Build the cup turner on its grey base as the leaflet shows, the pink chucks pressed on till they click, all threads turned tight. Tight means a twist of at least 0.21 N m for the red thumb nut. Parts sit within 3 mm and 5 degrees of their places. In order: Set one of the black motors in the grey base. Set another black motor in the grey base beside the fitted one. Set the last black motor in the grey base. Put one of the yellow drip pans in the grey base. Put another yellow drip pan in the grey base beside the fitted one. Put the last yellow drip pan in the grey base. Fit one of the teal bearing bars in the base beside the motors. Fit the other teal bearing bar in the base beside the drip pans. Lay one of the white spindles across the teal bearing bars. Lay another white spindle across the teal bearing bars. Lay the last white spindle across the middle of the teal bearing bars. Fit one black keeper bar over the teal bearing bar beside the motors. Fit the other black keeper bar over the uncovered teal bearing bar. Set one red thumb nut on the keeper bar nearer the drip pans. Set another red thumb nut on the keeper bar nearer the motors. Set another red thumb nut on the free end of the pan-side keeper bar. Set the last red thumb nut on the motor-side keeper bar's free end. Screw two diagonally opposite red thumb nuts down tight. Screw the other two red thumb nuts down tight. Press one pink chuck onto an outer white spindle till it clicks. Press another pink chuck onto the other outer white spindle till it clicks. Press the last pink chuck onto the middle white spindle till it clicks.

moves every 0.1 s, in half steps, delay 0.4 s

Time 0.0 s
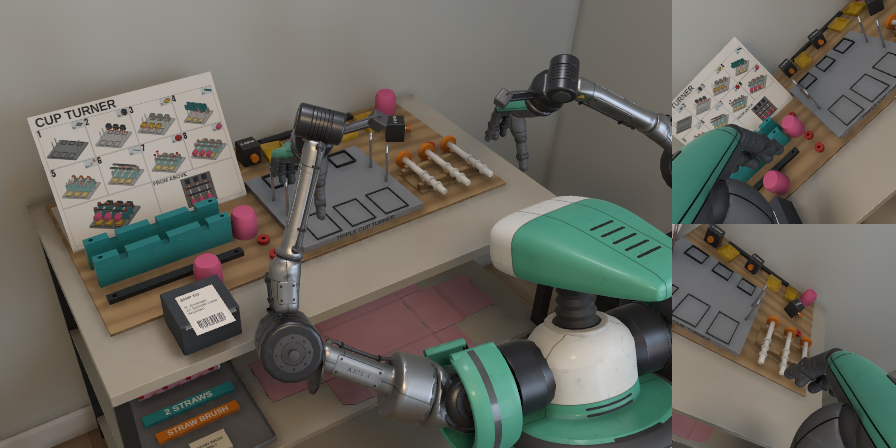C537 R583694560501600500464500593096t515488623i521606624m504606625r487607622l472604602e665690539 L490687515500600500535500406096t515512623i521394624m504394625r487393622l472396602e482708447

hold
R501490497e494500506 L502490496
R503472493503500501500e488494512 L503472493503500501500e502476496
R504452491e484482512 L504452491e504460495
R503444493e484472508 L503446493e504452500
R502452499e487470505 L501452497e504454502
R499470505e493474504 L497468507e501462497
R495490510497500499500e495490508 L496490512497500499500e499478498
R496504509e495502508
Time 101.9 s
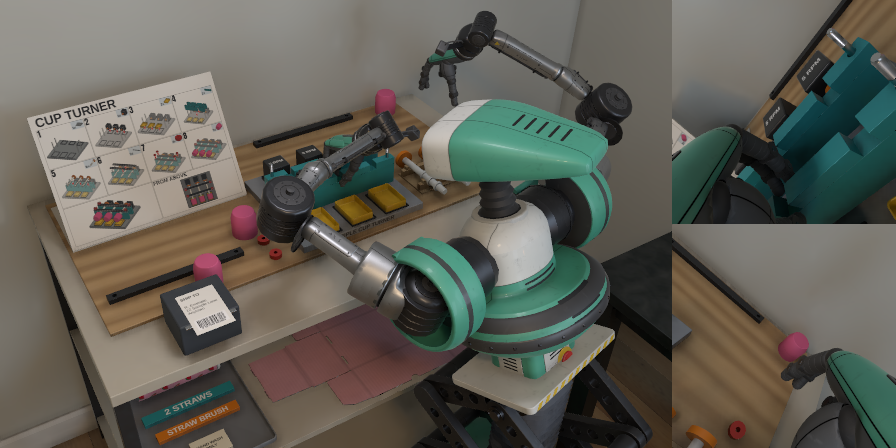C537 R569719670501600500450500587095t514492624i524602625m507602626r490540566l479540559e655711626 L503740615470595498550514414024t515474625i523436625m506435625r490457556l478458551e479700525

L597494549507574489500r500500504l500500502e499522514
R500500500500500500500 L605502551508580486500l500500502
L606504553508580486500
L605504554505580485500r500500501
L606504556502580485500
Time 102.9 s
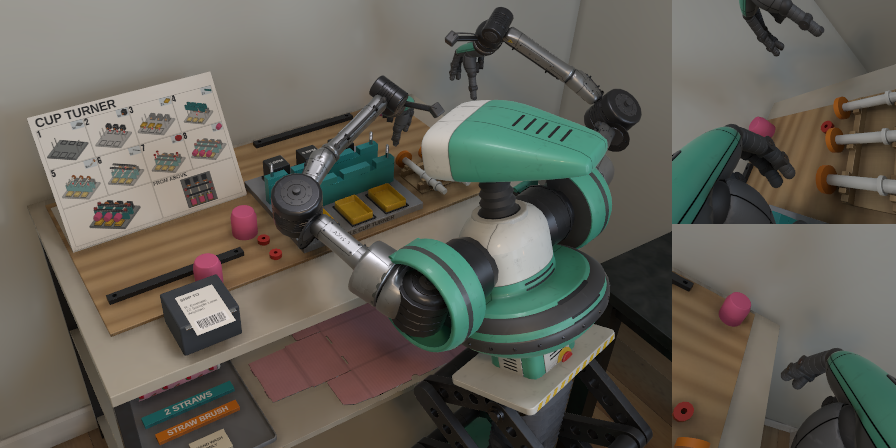C537 R581719677501600500472500596095t514492624i524602625m507602626r490540566l479540559e657712625 L547727637504598521449520416038t515480625i523427625m506427625r490460566l478460559e487711540

L536572518501528495500e535508519
L510580505e499512503
L501566502e489514497
L497538499e489510497
R502498499 L499516498e495506499
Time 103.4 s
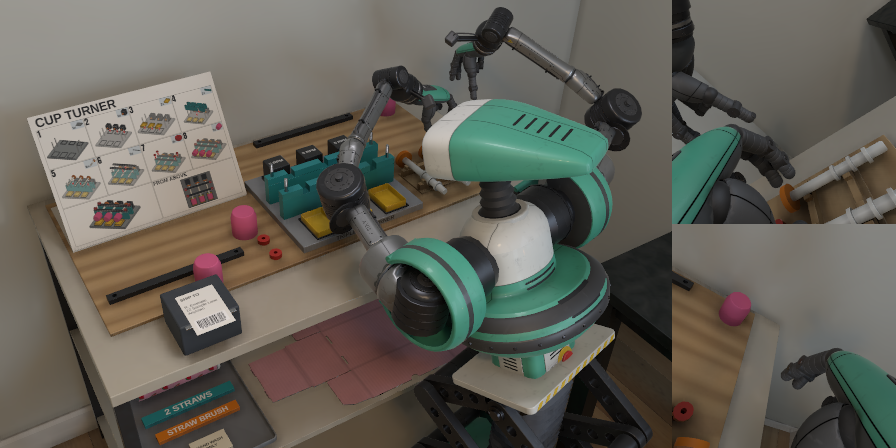C537 R582719677501600500472500596095t514492624i524602625m507602626r490540566l479540559e657712624 L567734646522597513418526449038t515480625i523427625m506427625r490460566l478460559e507715554

L499500498500500500500e499500498
L502500499e502500499
hold
L502508499t500494500i500505500m500505500
L502522499
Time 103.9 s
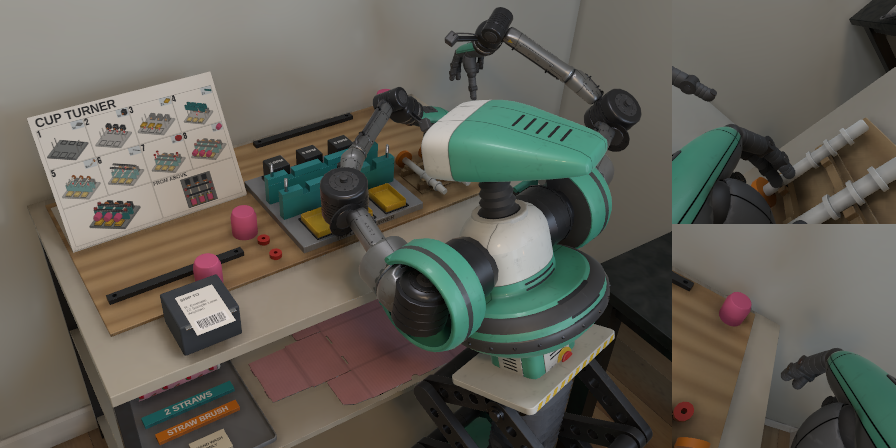C537 R581719677501600500472500596095t514492624i524602625m507602626r490540566l479540559e657712624 L567745647522597513417526451038t515480625i523427625m506427625r490460566l478460559e505717554

L502536499t500494500i500505500m500505500
L500540500t500495500i500505500m500505500
L500534500t500495500i500505500m500505500
L500528500t500495500i500505500m500505500
L502518499t500495500i500505500m500505500
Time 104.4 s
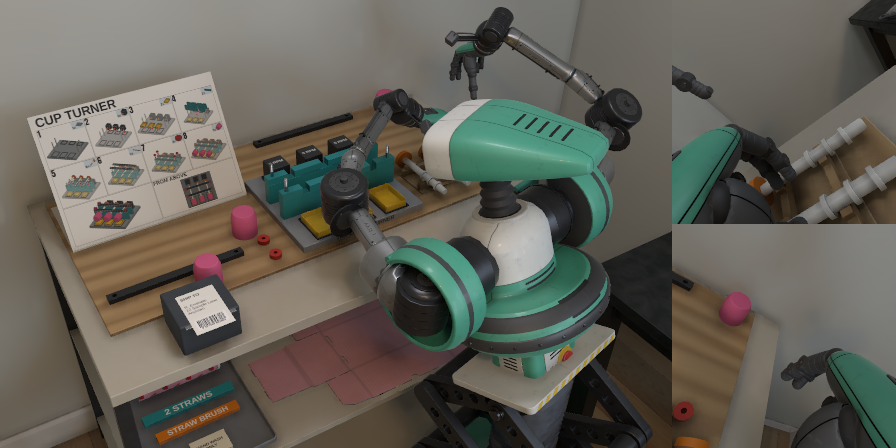C537 R581719677501600500472500596095t514492624i524602625m507602626r490540566l479540559e657712624 L568748647523597513417526451029t515475625i523431625m506431625r490460566l478460559e505719554

Lt500499500i500505500m500505500
Li500506500m500505500
L500500500500502500500i500506500m500500499
Lt500492498i500502499m500501499r500500499
L499500498t501486496i499503498m500503498r500500497l501500498
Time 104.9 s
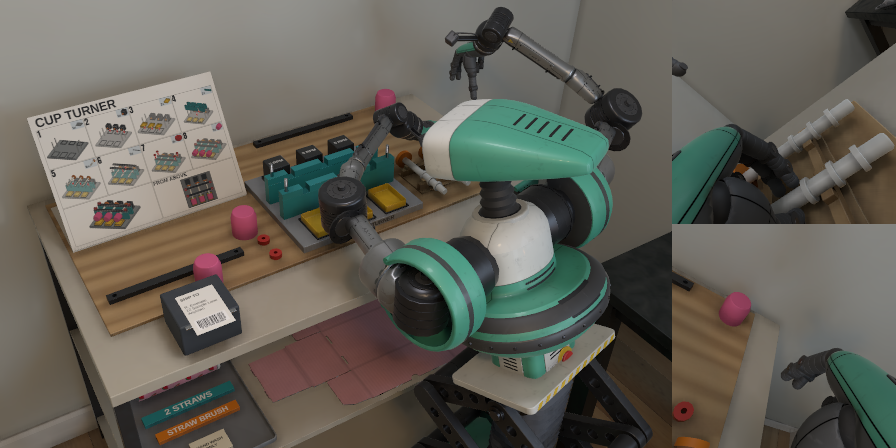C537 R581719677501600500472500596095t514492624i524602625m507602626r490540566l479540559e657712624 L568756647523597513417526451015t515468625i524439626m506439625r490460566l478460559e504723554

Lt502482495i499505497m499506498
Lt501485495i499507497r500500497l501500497
Lm499507497r500500497
L500494500r500500497l500500498
L500470500i498507498m500507497r500500497l500500498
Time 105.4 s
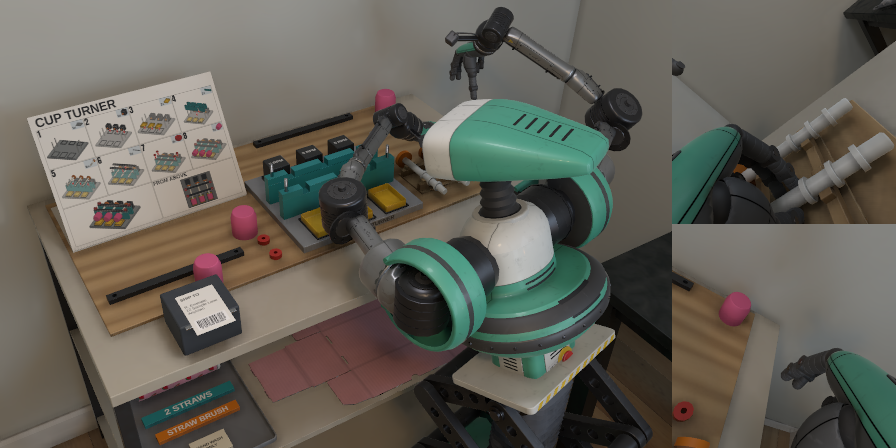C537 R581719677501600500472500596095t514492624i524602625m507602626r490540566l479540559e657712624 L568756647523597513416526452012t515467624i524441626m507440625r490460564l479460558e505723554

L499440498e502464499
L488416496r500499497l500499498e500438493
L472410491e496438489
L442414486l500499498
L416432476r499499498l500499498
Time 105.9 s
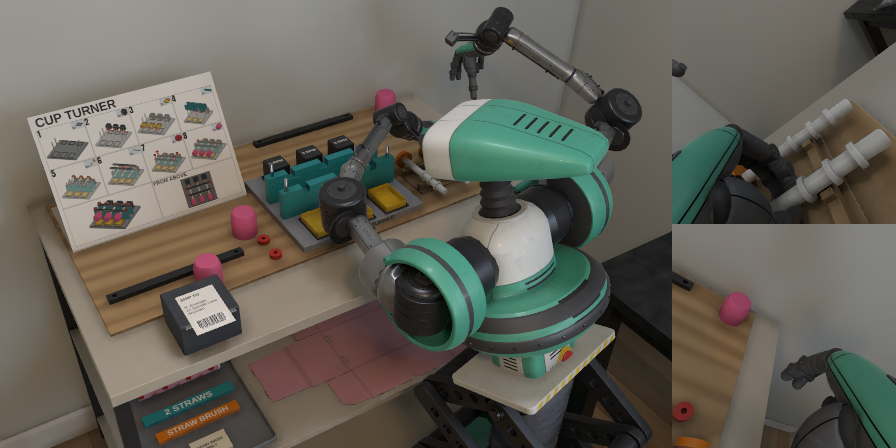C537 R581719677501600500472500596095t514492624i524602625m507602626r490540566l479540559e657712624 L568752647523597513417526452011t515466624i524441625m506441625r490460560l479460555e505720554

L396444471
L391450470
L391452470500500500500r500498499
L391452470
L390456468
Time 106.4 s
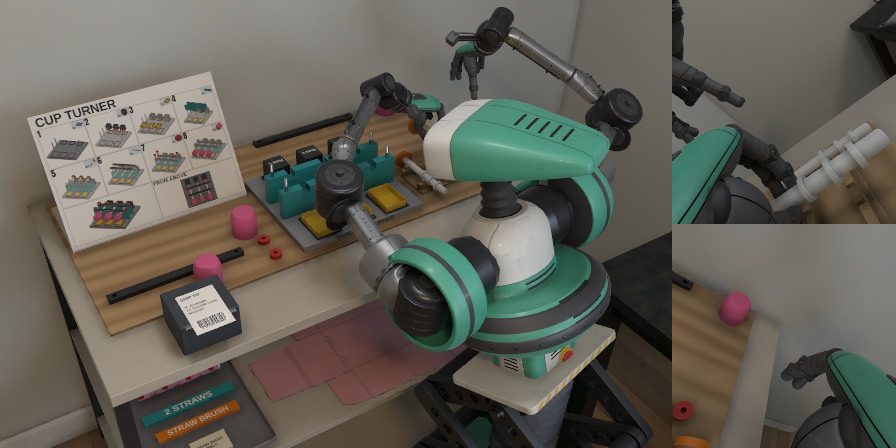C537 R581719677501600500472500596095t514492624i524602625m507602626r490540566l479540559e657712624 L552731643523597513417526451011t515466624i523441625m506441625r490459556l478458551e498710549

L394468470e477488477
L419510478e474504476
L450554486
L480574493
L493564497
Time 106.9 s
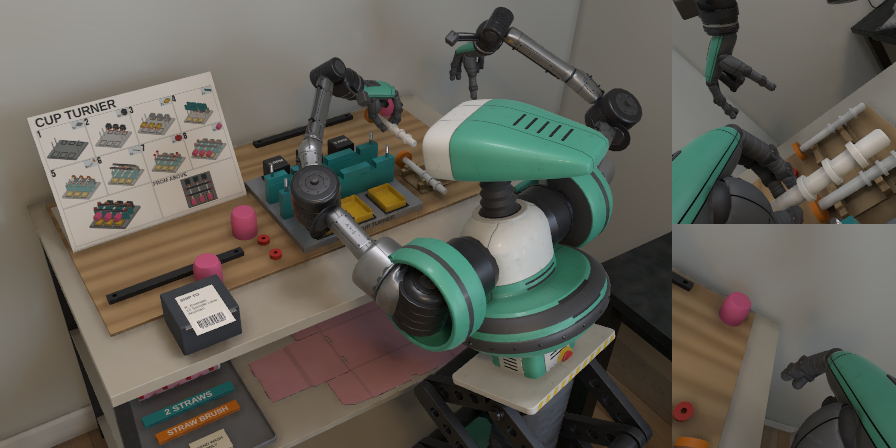C537 R582719677501600500472500596095t514492624i524602625m507602626r490540566l479540559e657712624 L527721636523596514417527452011t515466624i523441625m506441625r490457556l478458551e490708541

L502538499
hold
hold
hold
L500504500501500502500
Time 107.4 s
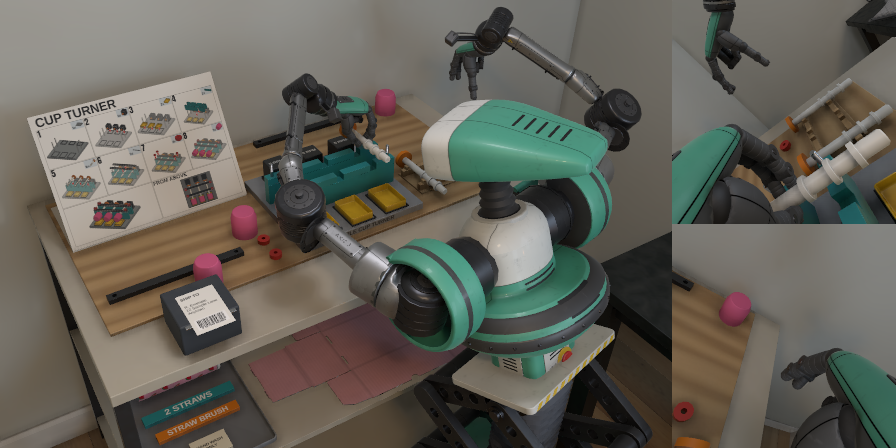C537 R581719677501600500472500596095t514492624i524602625m507602626r490540566l479540559e657712624 L518733633523596513417526452011t515466624i523441625m506441625r490457556l478458551e484715538

L500510500
L502512499503500501500
L502512499503500501500
L502512499
L500516500
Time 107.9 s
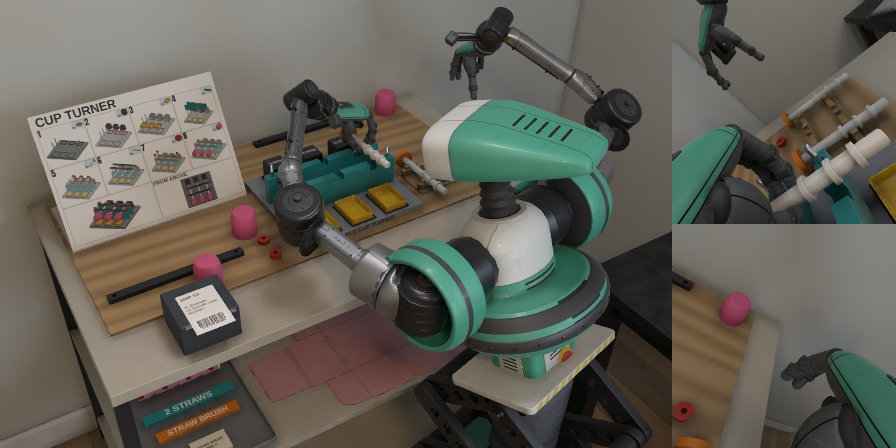C537 R581719677501600500472500596095t514492624i524602625m507602626r490540566l479540559e657712624 L518735634522597514416526452011t515466624i523441625m506441625r490457556l478458551e484716537

L500520500
L500524500e496506493
L502522499
L501518497
L500512500
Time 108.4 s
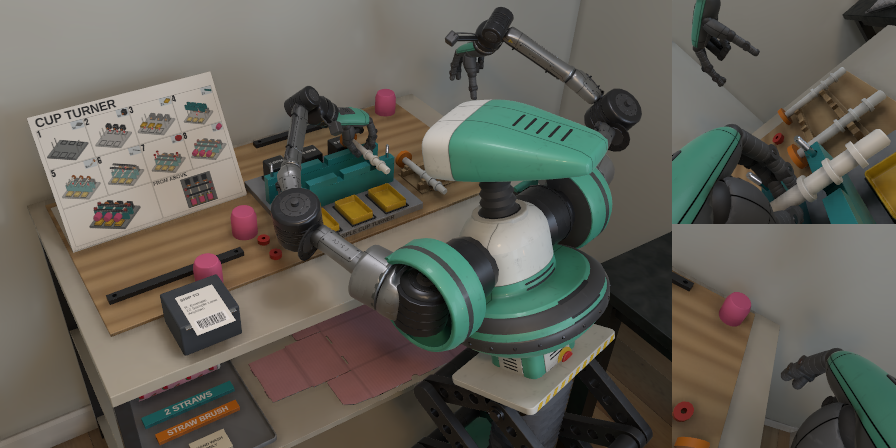C537 R581719677501600500472500596095t514492624i524602625m507602626r490540566l479540559e657712624 L518739634522597515416526452011t515466624i523441625m506441625r490457556l478458551e483718537

hold
L500500500
hold
hold
hold
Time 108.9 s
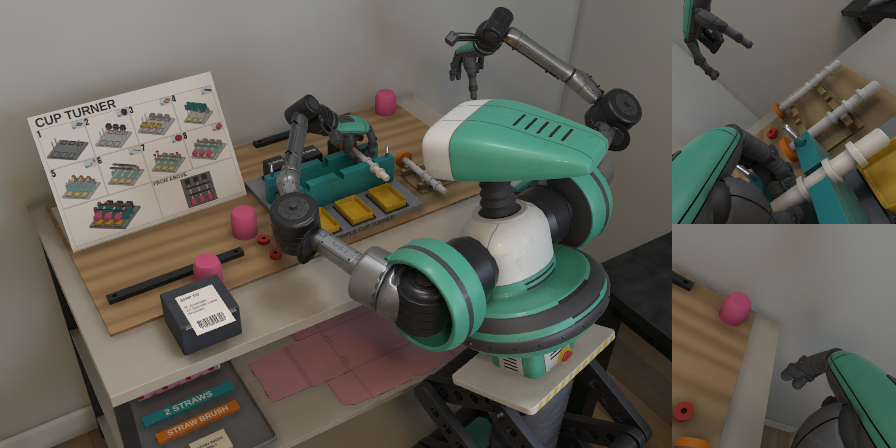C537 R581719677501600500472500596095t514492624i524602625m507602626r490540566l479540559e657712624 L518743634522597515416526452011t515466624i523441625m506441625r490457556l478458551e482719536

Lt501490497i499506498m500506497
Lt500497499i500502499m500502499
Lt500501500i500499500m500499500
Lt500501500i500498500m500498500
Lt500501500i500498500m500498500
Lt500502500i500498500m500498500
Lt500505500i500494500m500495500r500501501l500501501
Lt500511500i500489500m500489500r500501502l500500503
Lt500509500r500502506l500501503
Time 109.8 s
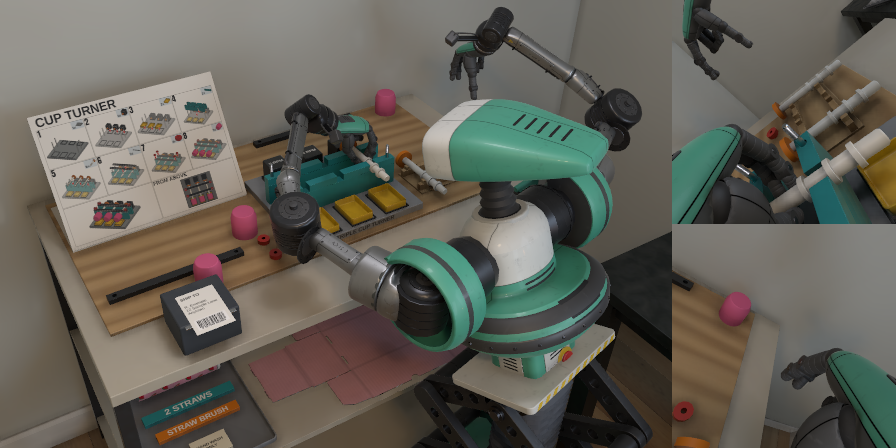C537 R581719677501600500472500596095t514492624i524602625m507602626r490540566l479540559e657712624 L518743634522597515416526452015t515468624i523439625m506439625r490457556l478458551e482719536

Lr500501504l501502506
Lr500503504
Lr500502503l500500503
Lr500501503l500500502
hold
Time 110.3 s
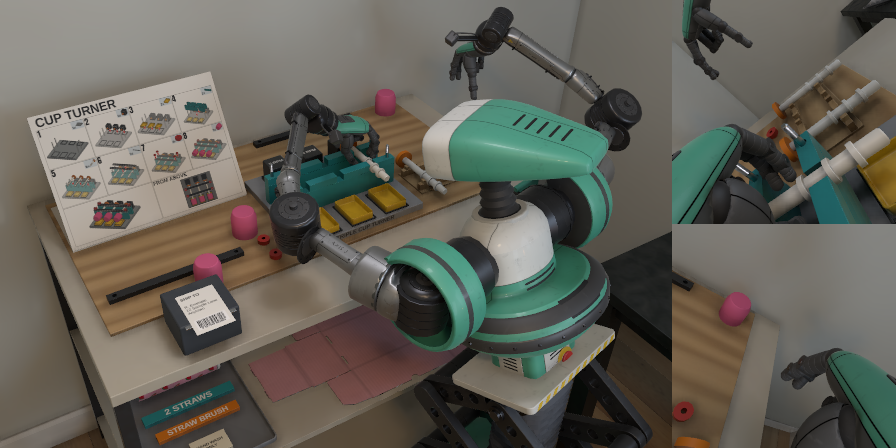C537 R581719677501600500472500596095t514492624i524602625m507602626r490540566l479540559e657712624 L518743634522597515416526452036t515478624i523428625m506428625r490459560l478459554e482719536

L500494500
L500470500r500499501
L504440500r500499501
L517418501499500503500r500499501
L538412505497500507500r500500501
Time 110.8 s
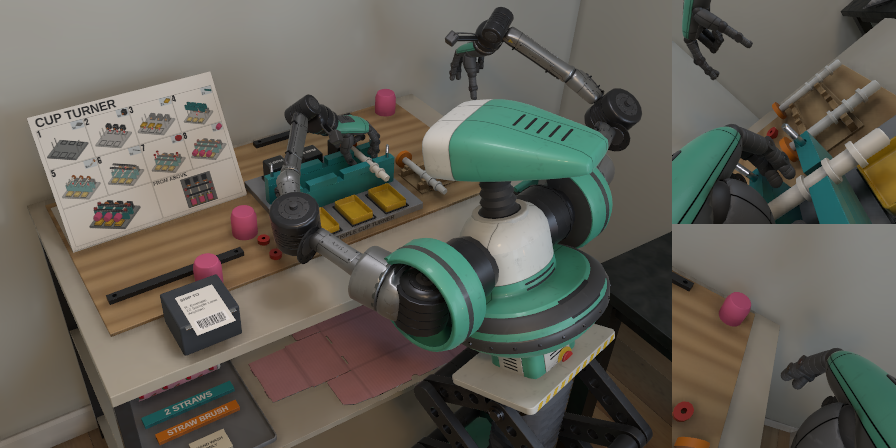C537 R581719677501600500472500596095t514492624i524602625m507602626r490540566l479540559e657712624 L518743634522597515416526452037t515479624i524427625m506427625r490461564l478461559e482719536

L573430510491500512500r500500501e548438530
L603452515487500517500e566438540
L622472518485500521500e582438544
L622486518486498523500e591448543
L604518514488498519500e572472534
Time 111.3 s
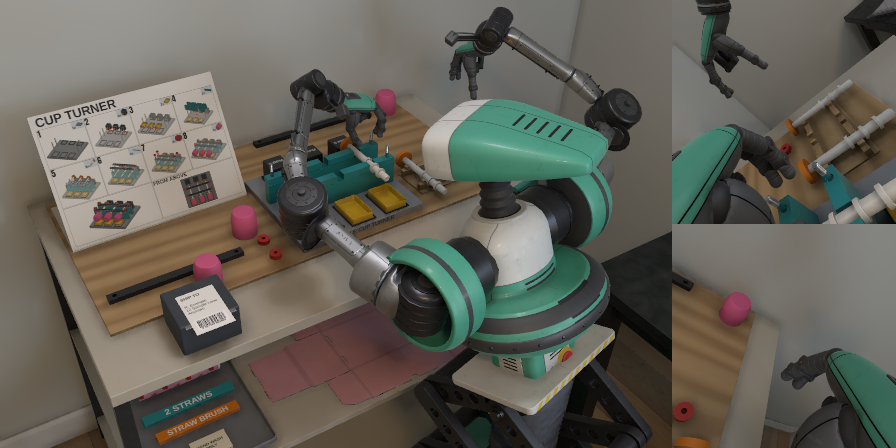C537 R581719677501600500472500596095t514492624i524602625m507602626r490540566l479540559e657712624 L528725635516598511415519451038t515479624i524427625m506427625r490460566l478461559e488709540

L577550512492500514500e543498525
L541582506e505524513
L514590503498500501500e481542507
L498582501e471540499
L499566498
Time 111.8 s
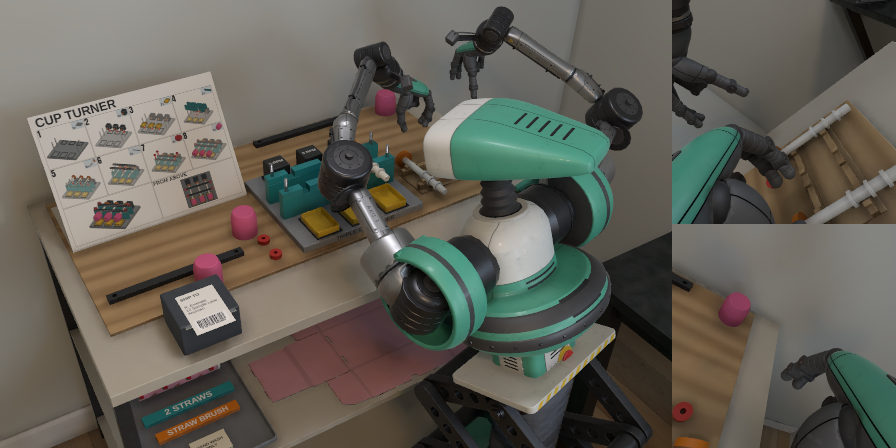C537 R582719677501600500472500596095t514492624i524602625m507602626r490540566l479540559e657712624 L551727638501600501414501449038t515479624i524427625m506427625r490460566l478461559e507699550

L502540496
hold
hold
hold
L499514498t500497500i500503500m500502500
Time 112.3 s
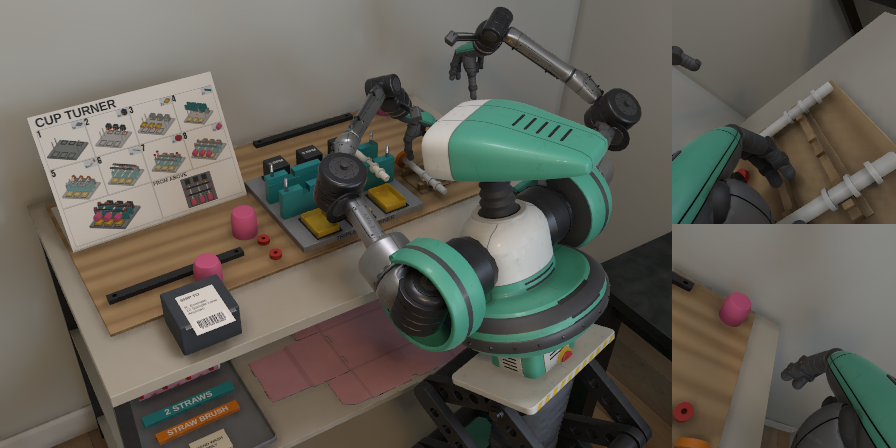C537 R582719677501600500472500596095t514492624i524602625m507602626r490540566l479540559e657712624 L553746638501600500414500449038t515479624i524427625m506427625r490460566l478461559e503707550

L497530499t500495500i500505500m500504500
L497540499i500505500
L499536498t500496500i500505500m500504500
L501530497t500496500i500505500m500504500
L500522500501500502500t500496500i500505500m500504500
L500512500t500496500i500505500m500504501
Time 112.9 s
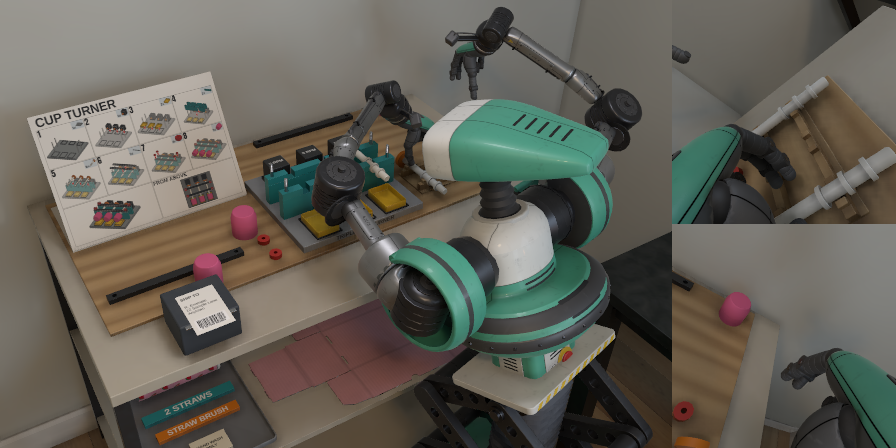C537 R581719677501600500472500596095t514492624i524602625m507602626r490540566l479540559e657712624 L553750638501600500414500449030t515475624i524432625m506430625r490460566l478461559e501710550

Lt500496500i500505500m500504501
Lt500496500i500506500m500505500
Lt500496500i500506500m500506500
Lt500501500i500501500m500506500
Lm500503500
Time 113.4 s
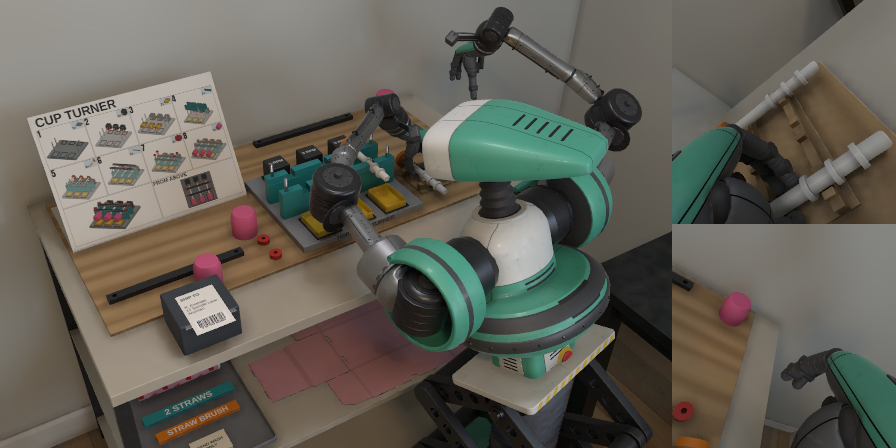C537 R581719677501600500472500596095t514492624i524602625m507602626r490540566l479540559e657712624 L553755638500600500414500449017t515470624i524439626m506436626r490460566l478461559e500712550

Lt500493498i499505498m500502498r500500499
Lt501486496i499508497m500503497r500500497l501500498
Lt501483495i499509497m500505497
L499482498r500500497l501499497
L499452498i498509497m499506497r500500497e506476499
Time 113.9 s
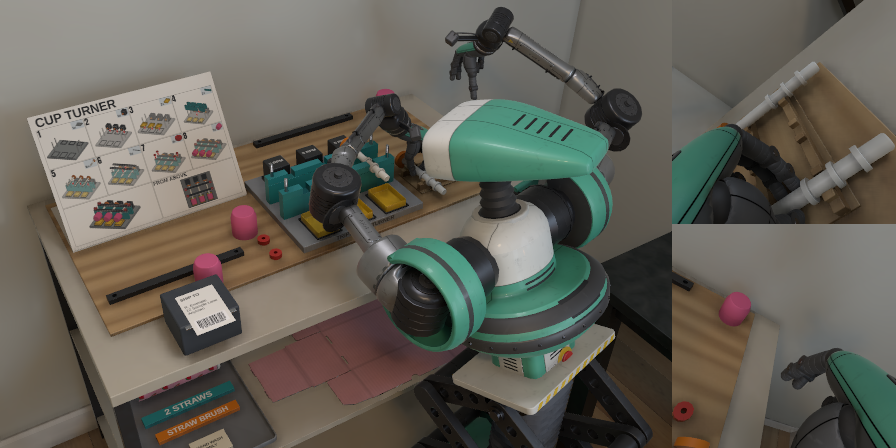C537 R582719677501600500472500596095t514492624i524602625m507602626r490540566l479540559e657712624 L553755638500600500414500449013t515470624i524442626m506441626r490460566l478461559e500712550

L500422500r500500497l500500498e516460500
L500404500r500500497l500500498e523454500
L499396498e527458502
L493396497t503485495r500499497l500499498e528460500
L469410488e510464489
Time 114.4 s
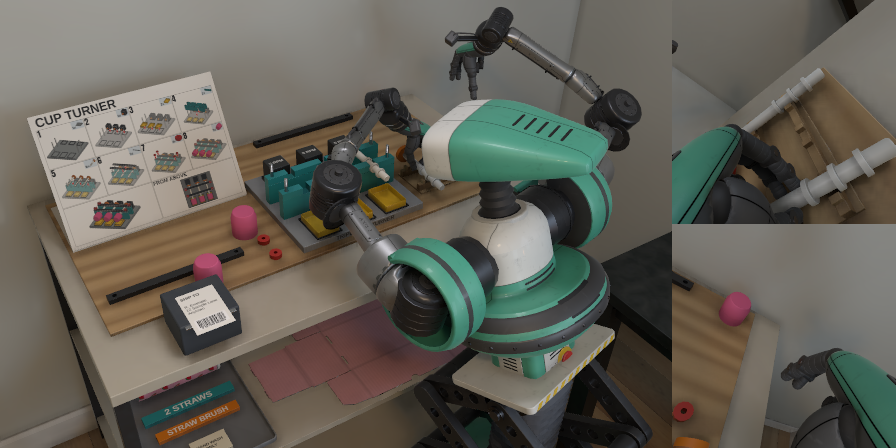C537 R581719677501600500472500596095t514492624i524602625m507602626r490540566l479540559e657712624 L552747638500600500414500449011t514468624i524442626m506441625r490460561l479460556e502708550

L432436473t503485496l500499498e473476474
L397464461r499499498l500499498e443488460
L380486455e429500452
L376498453e430506449
L378500452m500506498r500498499e437510449
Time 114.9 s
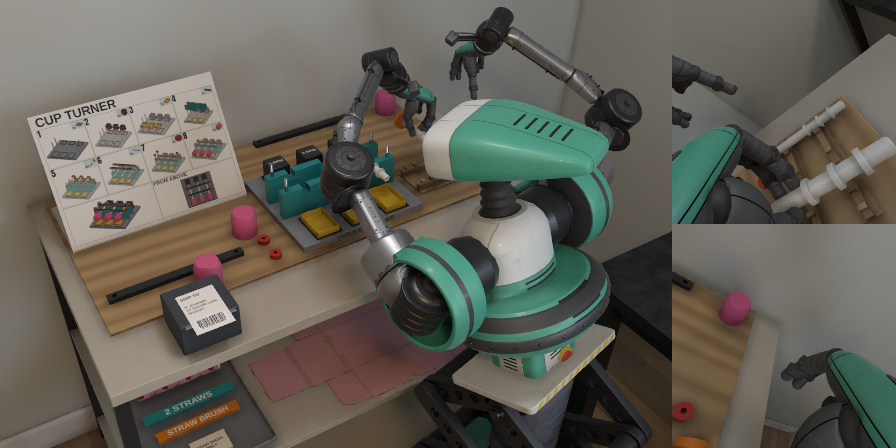C537 R582719677501600500472500596095t514492624i524602625m507602626r490540566l479540559e657712624 L547725636500600501414500449011t515468624i524442626m506441625r490459558l478459553e504699548

L379502454e447512455
L377500455e455514457
L376502453e461512458
L376500453e469510467
L382506454e475510473
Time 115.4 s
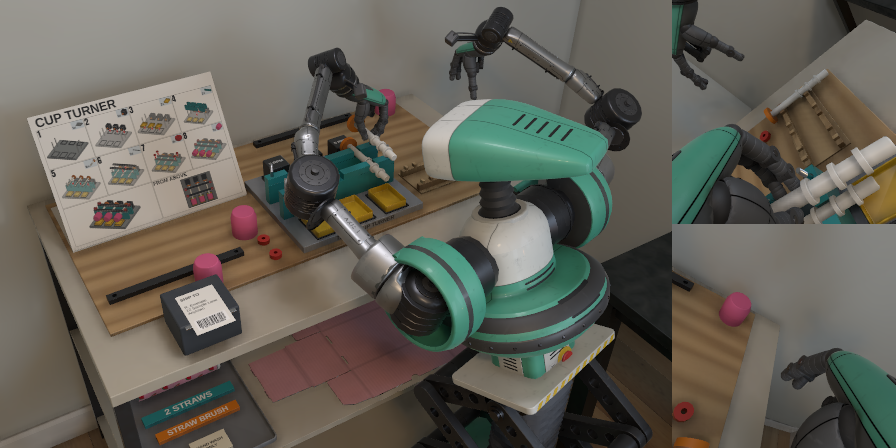C537 R582719677501600500472500596095t514492624i524602625m507602626r490540566l479540559e657712624 L513723623500600501414500449011t515468624i524442626m506441625r490457556l478458551e487700536

L388516457e479510477
L415534467
L455552483
L488552496
L500528500
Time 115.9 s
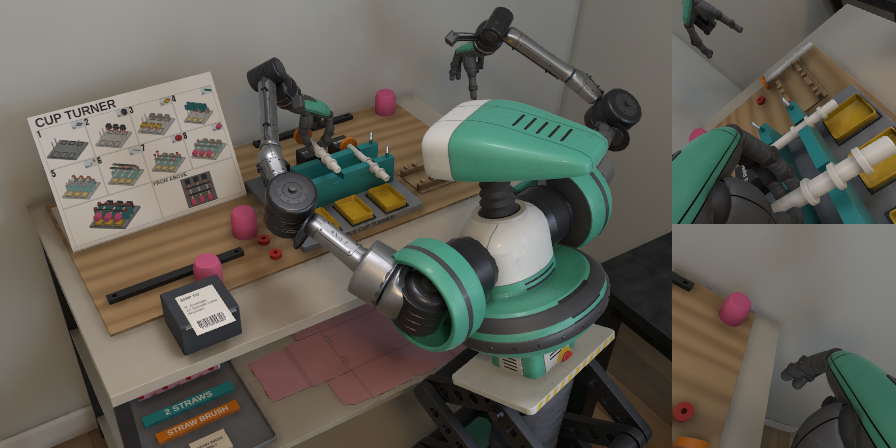C537 R581719677501600500472500596095t514492624i524602625m507602626r490540566l479540559e657712624 L483726612500600501414501449011t515468624i524442626m506441625r490457556l478458551e479703527

hold
L502498499
hold
hold
L502502499500498500500
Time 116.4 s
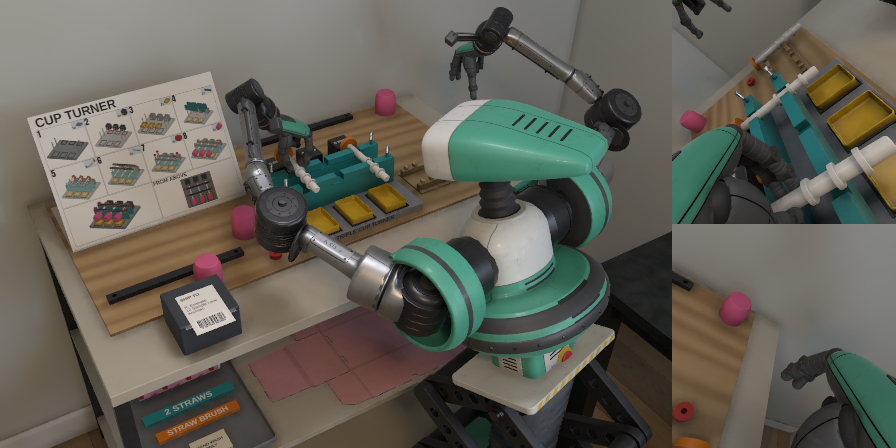C537 R581719677501600500472500596095t514492624i524602625m507602626r490540566l479540559e657712624 L480734611500600500414500450011t515468624i524442626m506441625r490457556l478458551e476708524

L502506499500496500500
L500510500500494500500
L500510500500494500500
L499512498
L502514499500498500500
L502520499
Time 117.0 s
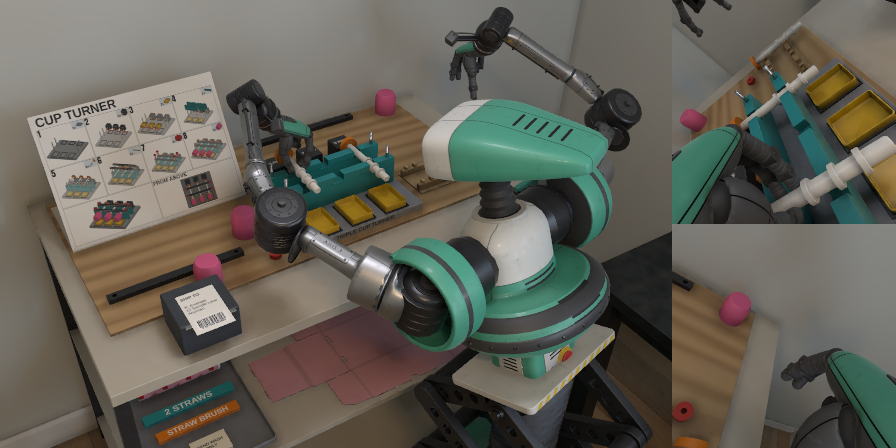C537 R581719677501600500472500596095t514492624i524602625m507602626r490540566l479540559e657712624 L480735611500600500415500448011t515468624i524442626m506441625r490457556l478458551e475708523

L502524499
L499526498
L500520500
L500512500
hold
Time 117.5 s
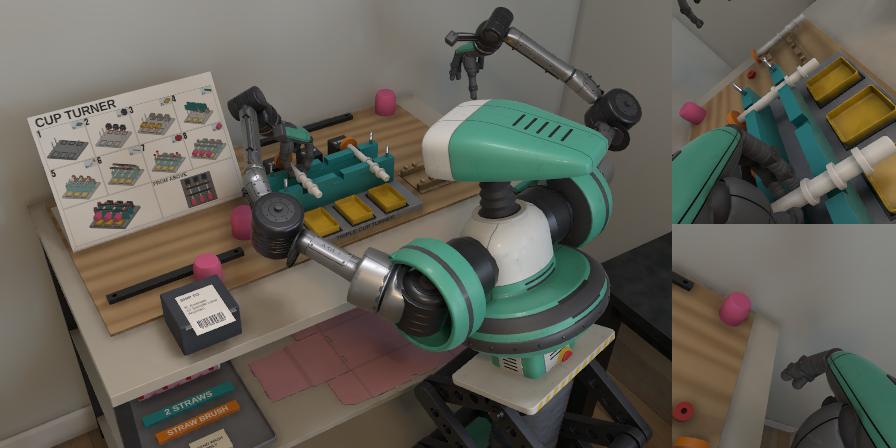C537 R581719677501600500472500596095t514492624i524602625m507602626r490540566l479540559e657712624 L480739611500600500416500446011t515468624i524442626m506441625r490457556l478458551e474711522

hold
R500508493496514500500t501507500i500494500m500495500 Lt502492498i499504499m500503499
R501520486488530500500t501512500i500488500m500490500 Lt501500500i500501500m500501500
R502536476479550501500t500512500i500489500m500489500 Lt500501500i500499500m500499500
R502546468473564502500t500511500i500489500m500489500 L500494500t500501500i500498500m500498500
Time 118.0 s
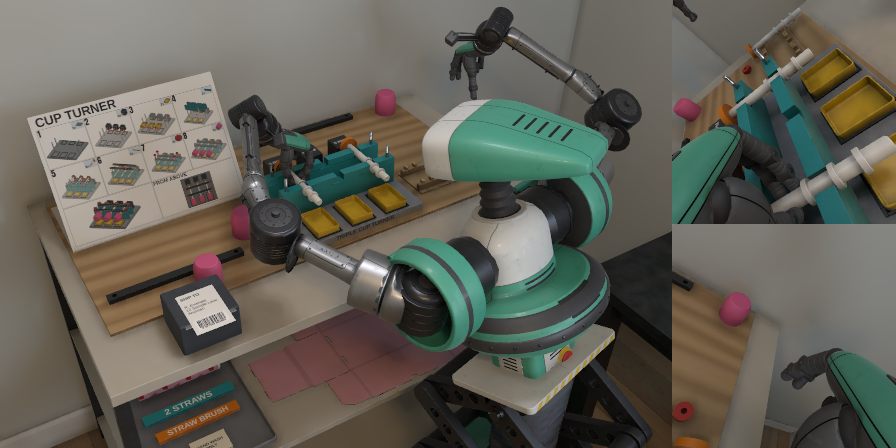C537 R582719677501600500472500596095t514492624i524602625m507602626r490540566l479540559e657712624 L480743611500600500416500446011t515468625i524442626m506441625r490457556l478458551e473712521

R505554462470576504500t500513500i500488500m500488500e484492508 L500472500t500501500i500498500m500497500
R506556459467582508500t500513500i500489500m500488500 L496446498500496500500t500502500i500497500m500497500
R508558455468584512500t500511500i500490500m500488500 L479428489500478500500t500507500i500490500m500492500r500502504l501502502e502462487
R510562454470584516500t500502500i500498500m500498500 L456430477500460500500m500492500l501503503e491464461
R509556457473578516500i500498500m500498500 L428444466500438500500r500502507l500501504e480468435
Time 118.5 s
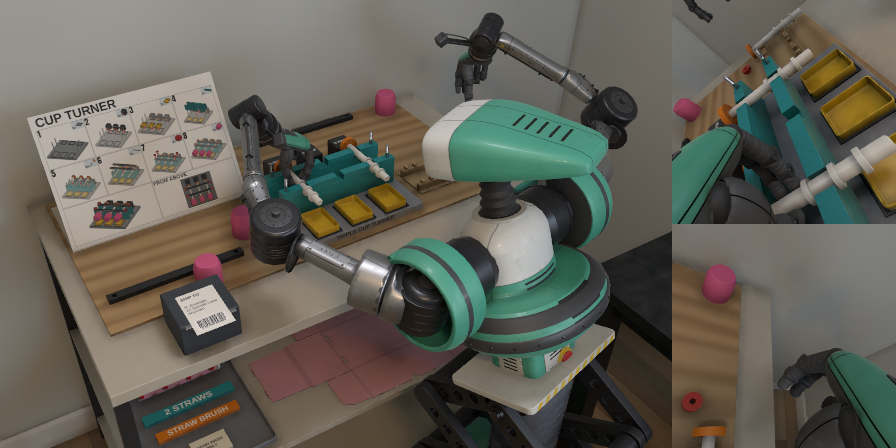C537 R582729670495598483516518597060t515509624i524584626m506585626r490540566l479540559e654711626 L480741611500600500416500446016t515470625i524440626m507439626r490457556l478458551e474711522

R508548463477568516500t500498500 L413458459500422500500t500501500l500501503
R506534471483552515500t500504499i500496499m500496499 L404464457500414500500r500500504
R505526478487538510500t500502500i500498500 L406470456500414500500r500500502l500500502
R503512489494520506500t500502500 L416472464500424500500r500500502l501500502e496480439
Rt500505500i500497500m500497500r500500499l500500499 L428476469501436502500r500500502e500478453
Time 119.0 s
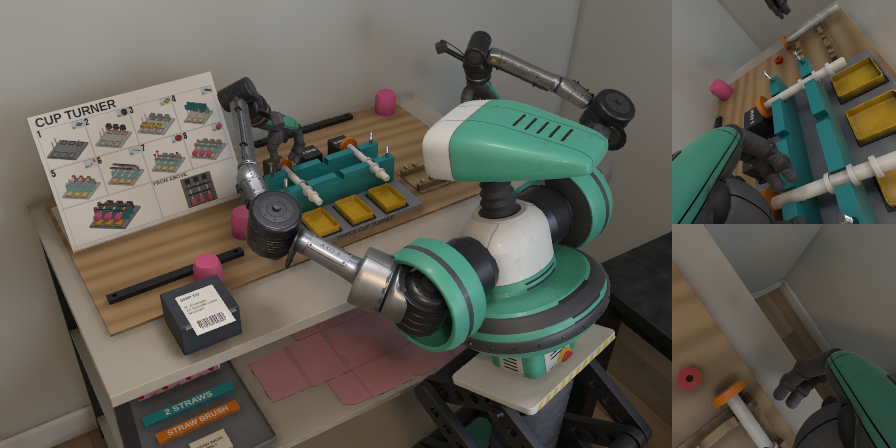C537 R583742659467590473568543559044t515517624i524576626m506576626r490540566l479540559e656715625 L467726606500600500444500417032t515477625i524430626m507430626r490460562l478461555e471703511

Rt500501500i500499500m500500501r500500501l500499500 L446484476501452502500l501500502
Rr500500501 L464484482501466502500
Ri500501500m500501500 L482494490500482500500
Ri500501500 Ll500500501
hold
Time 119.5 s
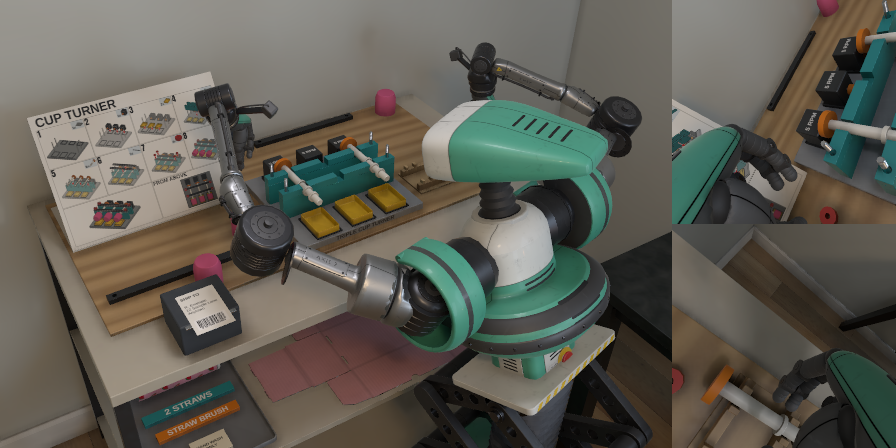C537 R583746657457587475575549544036t515521624i524572625m506572625r490540565l479539559e659717624 L448720597500600500498500400032t515476625i524430626m507430626r490460565l479461558e469699497

R500500500
L502500499500500500500
hold
L500500500
hold
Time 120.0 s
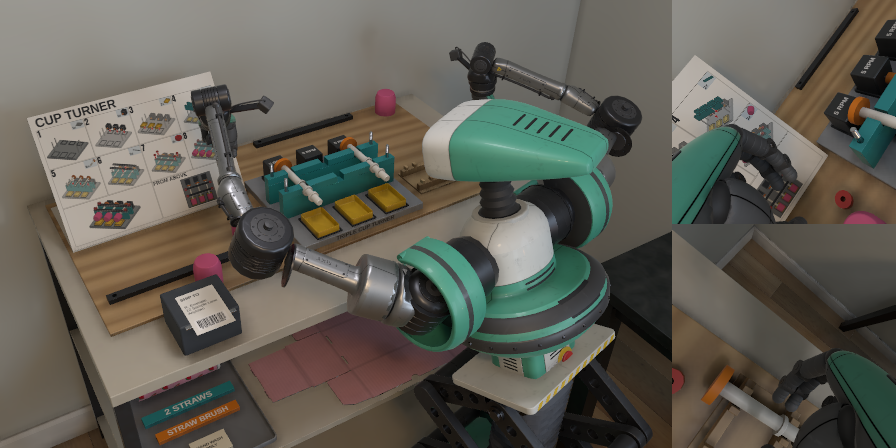C537 R583746657458587475575549545038t515520624i524573625m506573625r490540566l478539559e659717624 L445719596500600500509500400032t515476625i524430626m507430626r490460566l479461560e469699496

R500502500t500503500i500497500m500497500
R499514498498500501500t500505500i500495500m500495500
R498530497i500495500m500495500
R498538497t500504500i500495500m500495500
R499538498t500504500i500495500m500495500
R500530500t500504500i500495500m500495500
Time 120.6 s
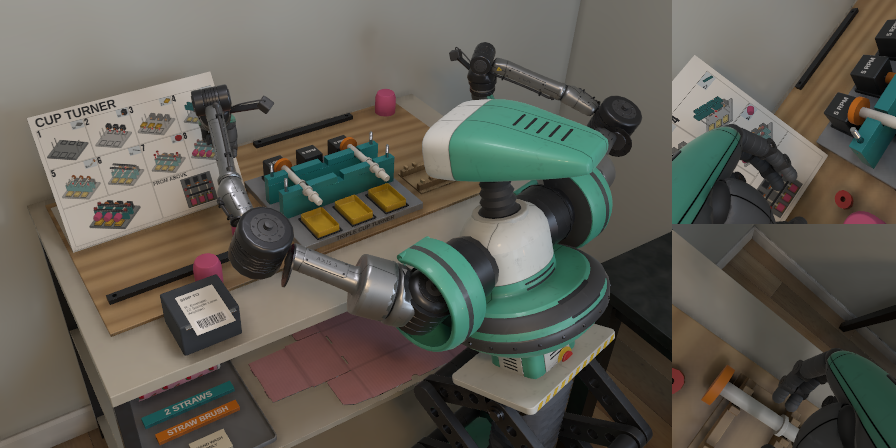C537 R583747656457587474574550545033t515523624i524570625m506570625r490540566l478539559e659717624 L445719596500600500510500400032t515476625i524430626m507430626r490460566l479461560e469699496

R500522500t500504500i500495500m500495500
R500512500t500504500i500495500m500495500
R500506500499500498500t500504500i500494500m500495500
R500500500t499504500i500494500m500495500
Rt500501500i500499500m500499500
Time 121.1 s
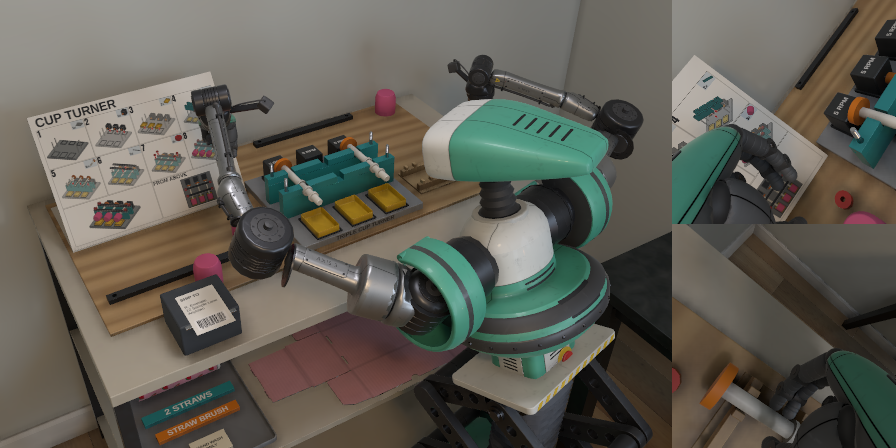C537 R582755656457587474574550544019t515529624i524562626m506563625r490540566l478539559e660719623 L445719596500600500509500400032t515476625i524430626m507430626r490460566l479461560e469699496

Rt500507498i499498498m500498498r500500499
Rt501512496i499495497m499496497r500500497l501501498
Rt501515495i499493497m499494497
Rt501513496r500500497l501501497
Ri498492498m500493497r500500497
